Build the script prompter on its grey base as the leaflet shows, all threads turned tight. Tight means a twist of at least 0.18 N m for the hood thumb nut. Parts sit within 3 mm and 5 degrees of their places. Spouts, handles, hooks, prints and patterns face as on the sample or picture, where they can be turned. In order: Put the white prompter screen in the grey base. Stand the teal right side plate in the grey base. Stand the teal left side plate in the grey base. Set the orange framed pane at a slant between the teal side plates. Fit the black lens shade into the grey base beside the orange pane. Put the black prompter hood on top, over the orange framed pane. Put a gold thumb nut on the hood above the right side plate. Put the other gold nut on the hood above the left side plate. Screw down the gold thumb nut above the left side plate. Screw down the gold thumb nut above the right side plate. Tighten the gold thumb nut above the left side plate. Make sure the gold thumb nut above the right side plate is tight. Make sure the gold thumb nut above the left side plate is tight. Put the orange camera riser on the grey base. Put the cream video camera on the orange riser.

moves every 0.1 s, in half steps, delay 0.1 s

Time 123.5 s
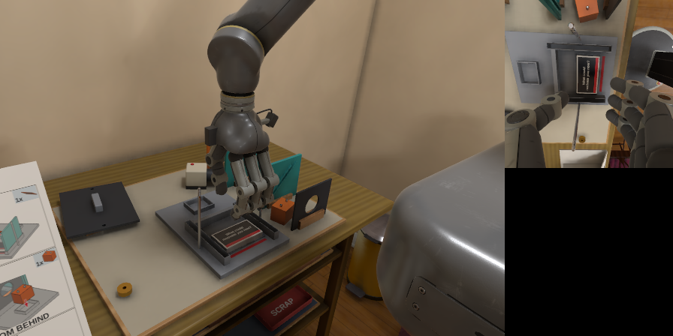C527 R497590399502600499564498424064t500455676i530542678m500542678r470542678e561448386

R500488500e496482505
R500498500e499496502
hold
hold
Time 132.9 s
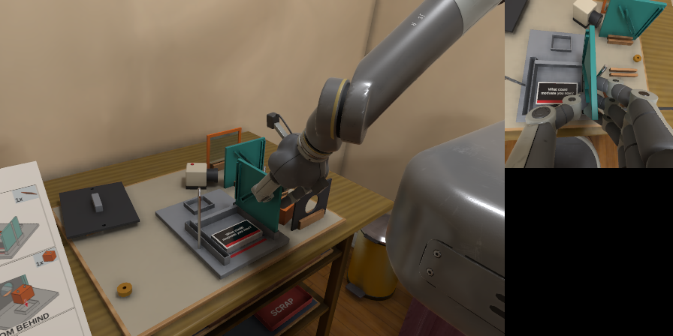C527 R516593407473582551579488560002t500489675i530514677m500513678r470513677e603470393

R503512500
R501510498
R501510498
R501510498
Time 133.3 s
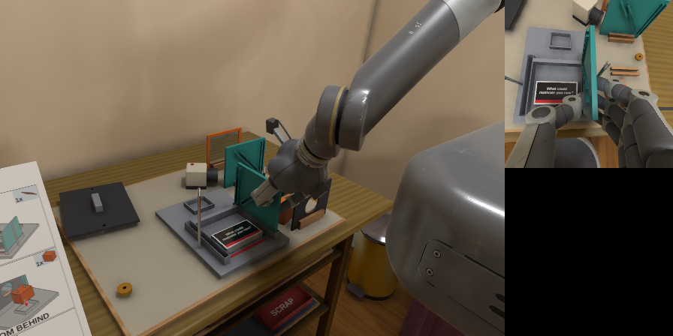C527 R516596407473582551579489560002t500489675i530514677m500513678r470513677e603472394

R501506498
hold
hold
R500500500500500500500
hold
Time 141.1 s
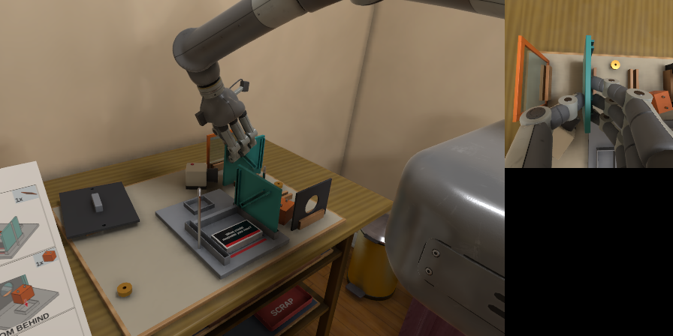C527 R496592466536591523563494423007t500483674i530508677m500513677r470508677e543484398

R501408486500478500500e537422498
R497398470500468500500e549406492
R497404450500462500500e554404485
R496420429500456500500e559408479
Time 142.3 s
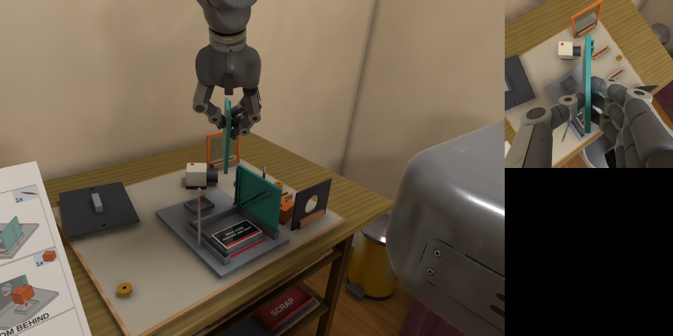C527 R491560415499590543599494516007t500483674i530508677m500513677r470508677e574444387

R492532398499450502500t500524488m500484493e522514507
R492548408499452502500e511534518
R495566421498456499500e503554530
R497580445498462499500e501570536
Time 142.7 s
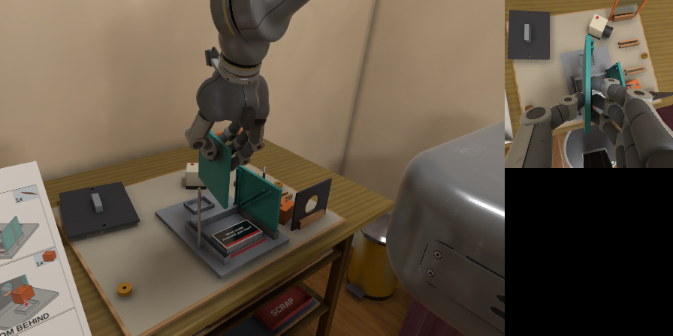C527 R489571394484590540586493550007t500483674i530508677m500513677r470508677e577451391

R497584468499470502500e503580535
R499570484499482502500e504568528
R502550494e497548518
R501526498500498500500
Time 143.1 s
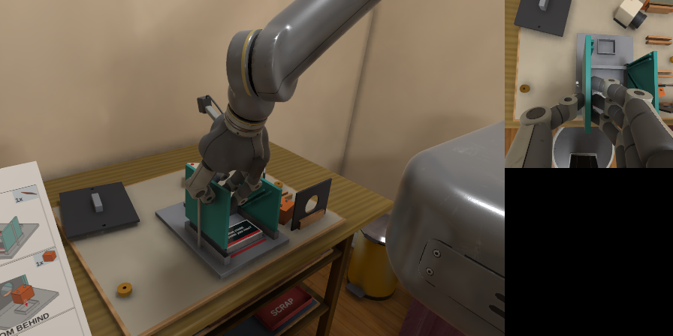C527 R489585390478590537578494563007t500483674i530508677m500513677r470508677e577463397

R500506500
hold
hold
hold
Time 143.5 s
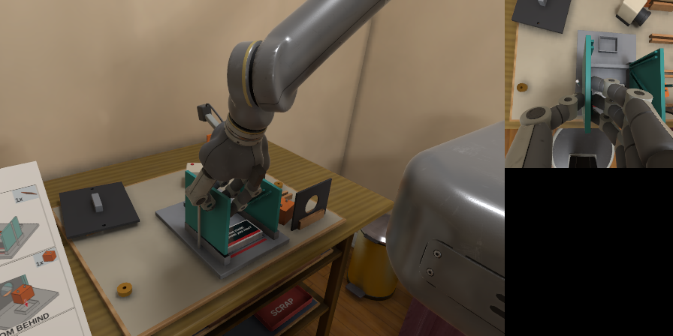C527 R489587389478590536577494563007t500483674i530508677m500513677r470508677e576466398

hold
R502502501503502500500
R500506503504502498500
R499508502504502498500
R498508499
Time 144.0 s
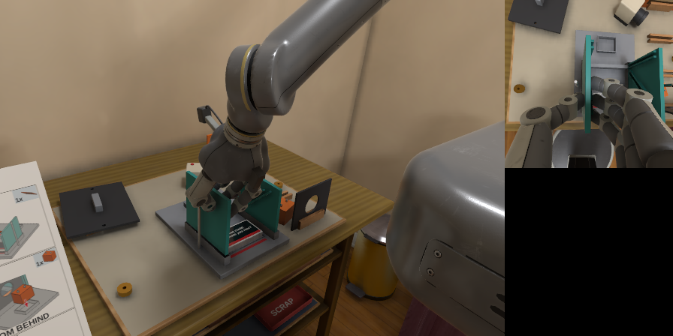C527 R489589390479590538578492562007t500483674i530508677m500513677r470508677e574467398

R500508500
R502510501500502500500
R500510500
R500510500
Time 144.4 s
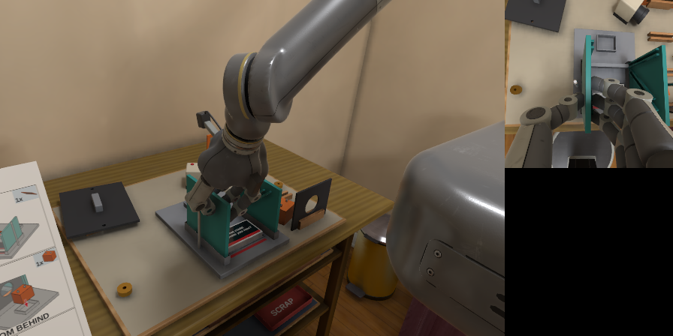C527 R489591390480590539579491561007t500483674i530508677m500513677r470508677e573468399

R500508500
R501508498
R501510498m500483493r500488495
R498510499e498516503
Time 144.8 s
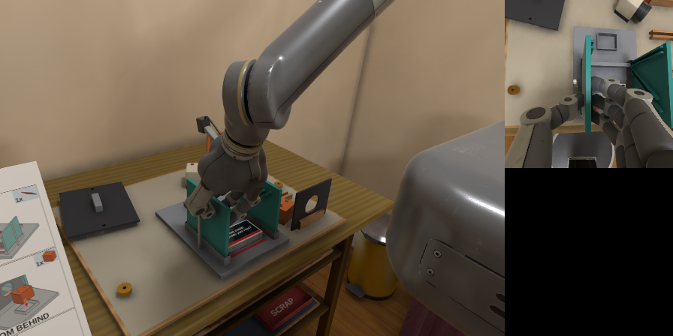C527 R489593390480590539579491561007t500483674i530508677m500513677r470508677e572470399

R500506500
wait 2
R500504500
hold
R500500500
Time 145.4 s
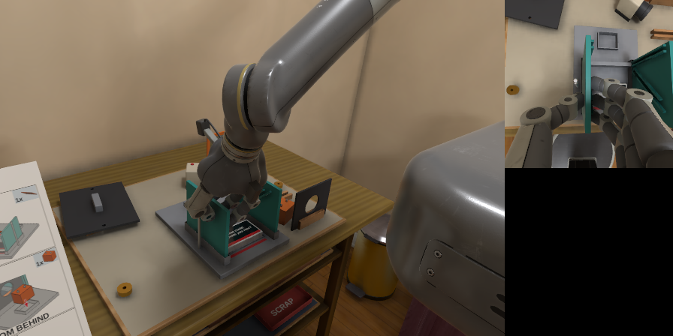C527 R489594390480590539579491561007t500483674i530508677m500513677r470508677e572471399

hold
R500500500
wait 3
Rt500524489m500482492
hold
Rt500517493i500490496m500487495r500491497
R500502500t500505498i500497499m500496499r500497499
R500504500t500499500i500501500m500501500r500501500
Rt500498500i500502500m500502500r500502500
Rt500497500i500503500m500503500r500503500
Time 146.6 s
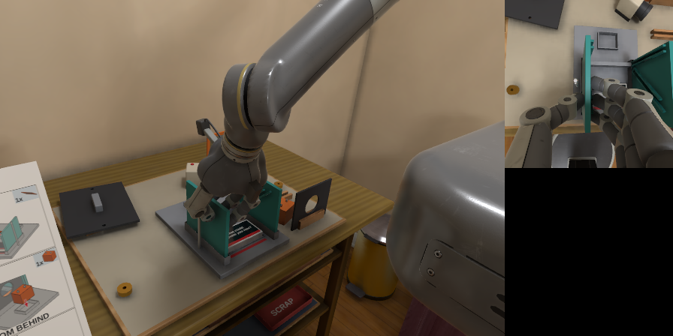C527 R489594390480590539579491561010t500481675i530509678m500514678r470509678e572471399

Rt500496500i500505500m500505500r500505500
Rt500492500i500512500m500507500r500511500
Rt500495500
Rt500498500
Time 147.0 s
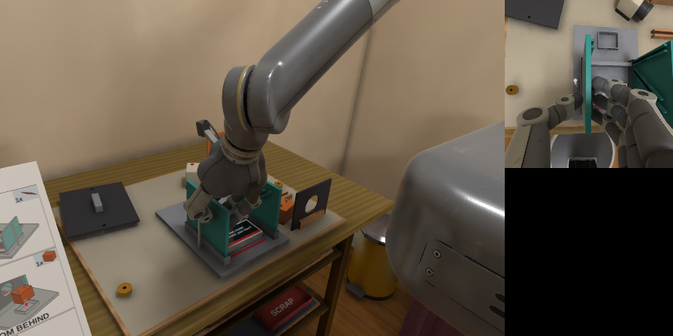C527 R489594390480590539579491561019t500477675i530515678m500519678r470515677e572472399

Rt500501501r500503501
Rt500501501
Rr500501500
R500494500
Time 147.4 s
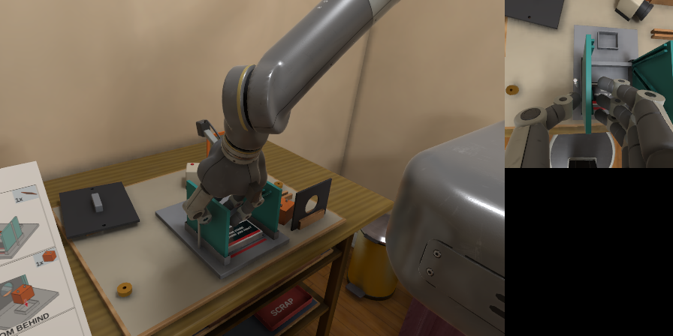C527 R489594390480590539579491561024t500475676i530522678m500522678r470522678e572472399

R500474500
R500448500e511454486
R500424500e515436476
R500416500e520424470
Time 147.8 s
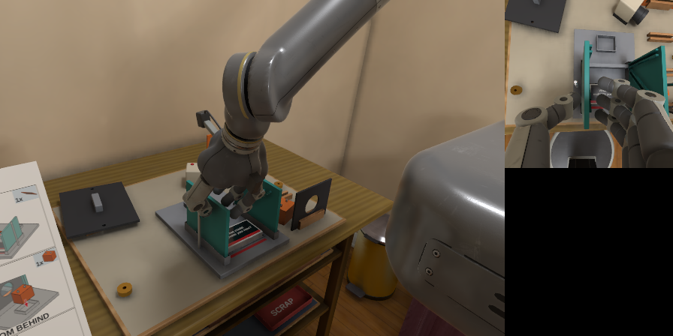C527 R489586390480590539579491561024t500476676i530522678m500522678r470522678e574462396

R500428500e517434470
R500450500e511454478
R500474500e506478489
hold
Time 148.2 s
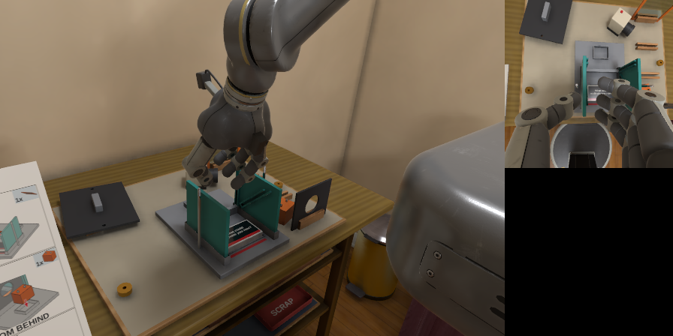C527 R489572390480590539579491561024t500476676i530522678m500522678r470522678e577451392

hold
hold
B505500500
B516500500
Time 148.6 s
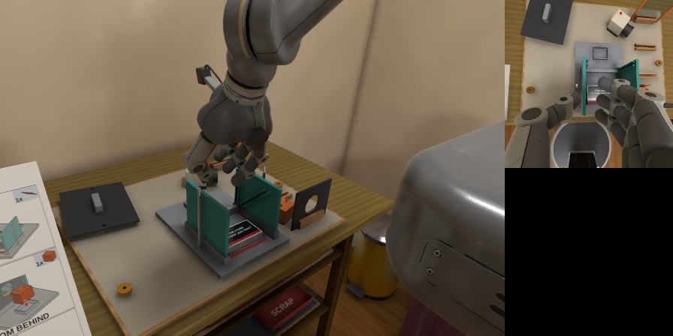C527 R489572390480590539579491561024t500476676i530522678m500522678r470522678e577451392

B526500500
B526500500
B515500500
hold
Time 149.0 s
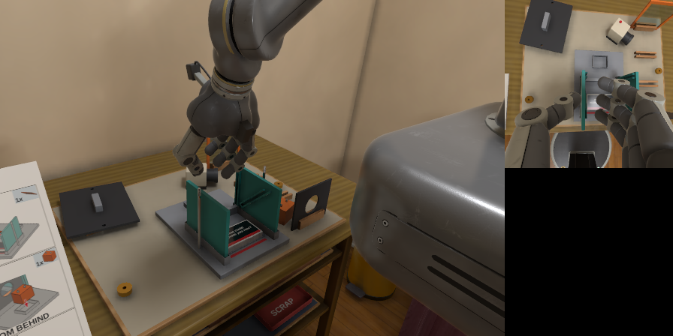C527 R483572398480590539579491561024t500476676i530522678m500522678r470522678e572451399

hold
hold
hold
hold
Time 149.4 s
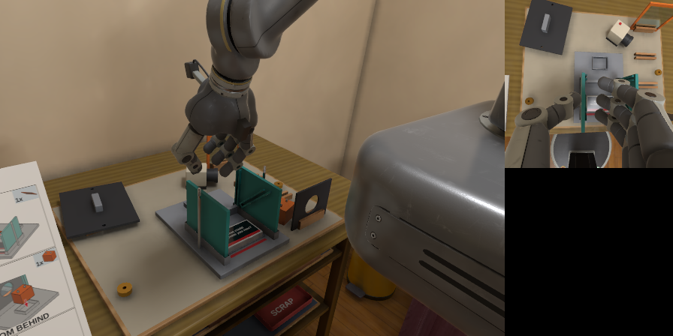C527 R483572398480590539579491561024t500476676i530522678m500522678r470522678e571451400

hold
hold
hold
R500502523495494496500t500497500i500503500m500503500r500503500
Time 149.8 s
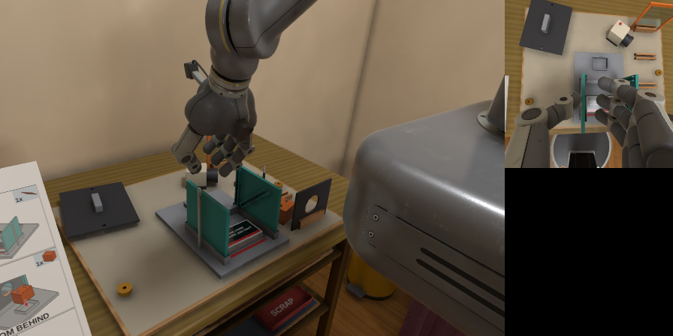C527 R483572398480590539579491561024t500476676i530522678m500522678r470522678e571451400

R503500545492486491500t500491500i500509500m500509500r500509500
R506500562487478488500e536508499
R502502570485474484500e531518506
R503502572483472482500e523536513
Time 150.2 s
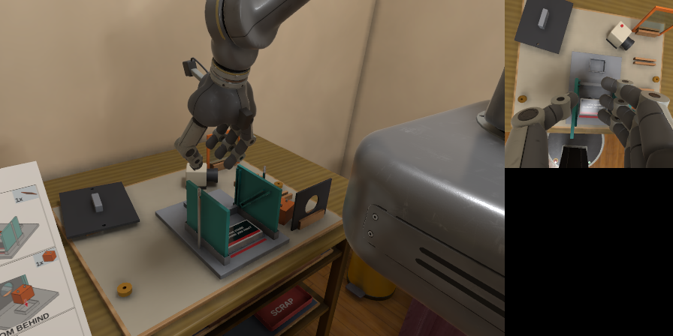C527 R484572408483594530570490571038t500468676i530530678m500530678r470530678e577453400

R502502574483468480500e510544517
R504502578484464475500e487544520
R501502581485462471500e466544522
R500504586484456465500e439544521
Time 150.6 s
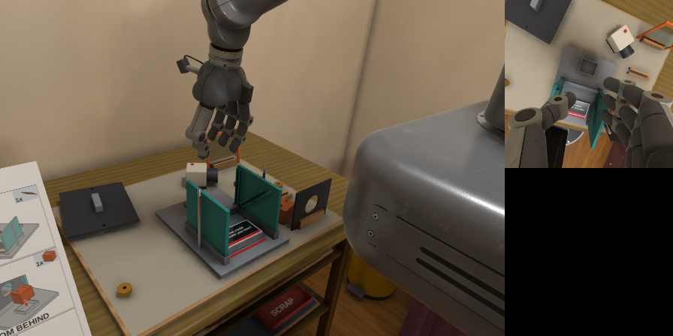C527 R485573425494599514548490587041t500467676i530531678m500531678r470531678e576463404

R501506591486450459500e413544519
R499504597489446454500e394546515
R499504600495442451500e377548507
R501508604501440448500e374552497
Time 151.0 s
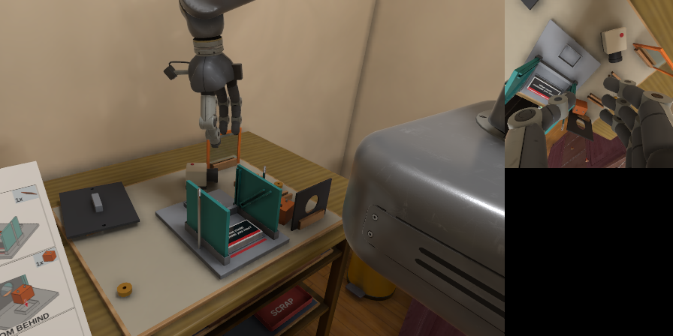C527 R485574445522597506508492599041t500467676i530531678m500531678r470531678e554474408

R501508608508438446500e381558488
R502508610516440446500e398560483
R504508611520442450500e421560482
R505510606523446457500
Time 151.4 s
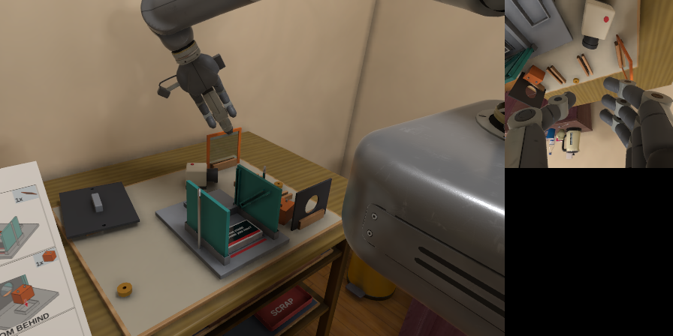C527 R487576469550582527461494592041t500467676i530531678m500531678r470531678e531488404

R505510599523454467500
R504510584521464476500
R501512561516474485500
R498510536510484493500
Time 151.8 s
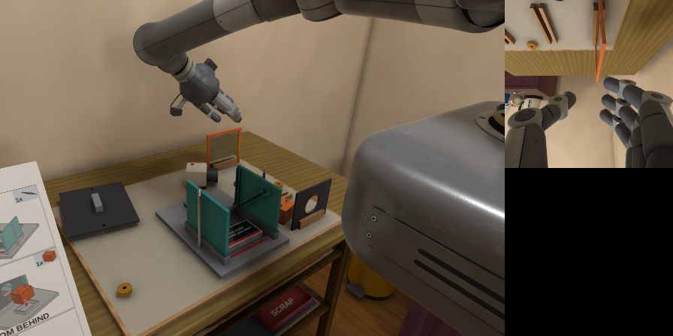C527 R488578489556565552435496576041t500467676i530531678m500531678r470531678e525497402

R499504514507492498500
hold
R499498502
R499498502500498500500
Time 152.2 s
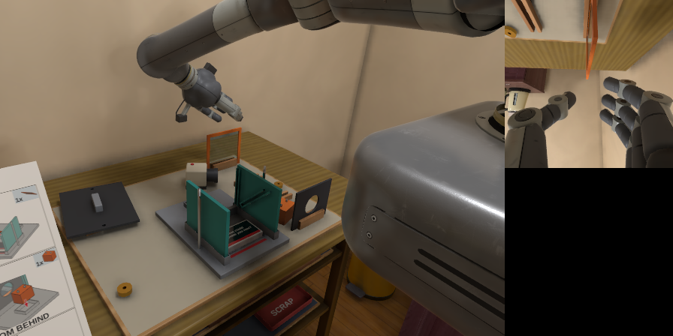C527 R488579493555561557431495572041t500467676i530531678m500531678r470531678e525497402

hold
hold
R498516499t500505500i500495500m500496500r500496500
R498532499
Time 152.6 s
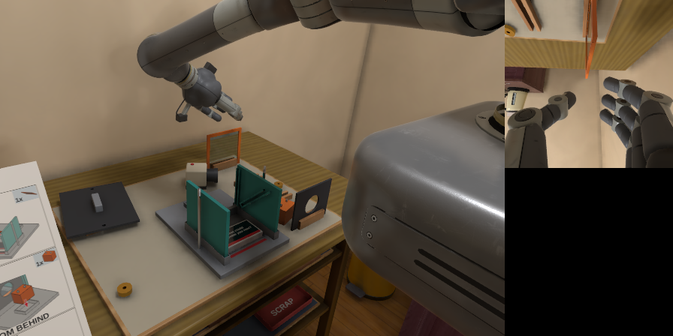C527 R488579493555561557430495572041t500467676i530531678m500531678r470531678e526497403

R500538500t500505500m500496500r500496500
R502536501t500505500i500496500m500496500r500496500
R501538498t500505500i500496500m500496500r500496500
R498538499t500505500i500496500m500496500r500496500
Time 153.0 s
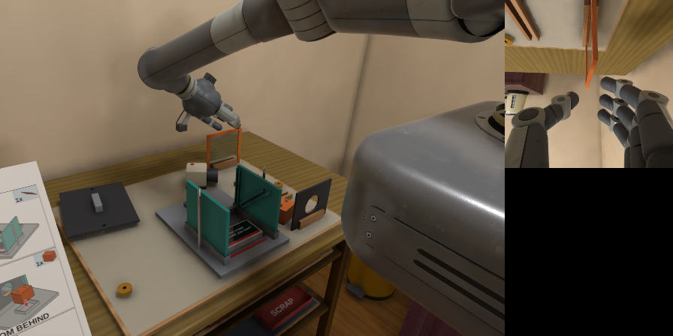C527 R488588493555561557430495572030t500473676i530525678m500526678r470526678e523504401

R498538499t500505500i500496500m500496500r500496500
R500536500t500505500i500496500m500496500r500496500
R501534498t500505500i500496500m500496500r500496500
R500530500t500505500i500496500m500496500r500496500
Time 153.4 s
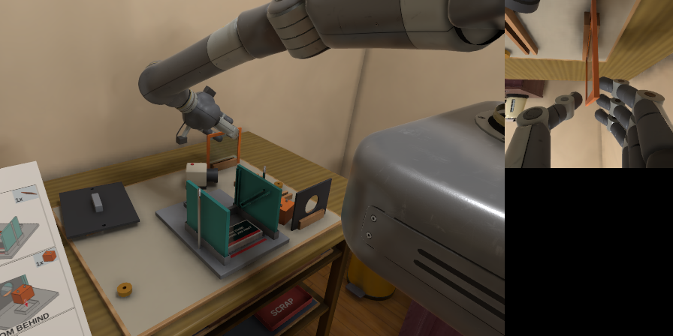C527 R488596493555561557431495572019t500479676i530521678m500521678r470521678e520511399

Rt500505500i500496500m500496500r500496500
R500504500t500505500i500496500m500496500r500496500
Rt500505500i500496500m500496500r500496500
Rt500505500i500495500m500496500r500496500
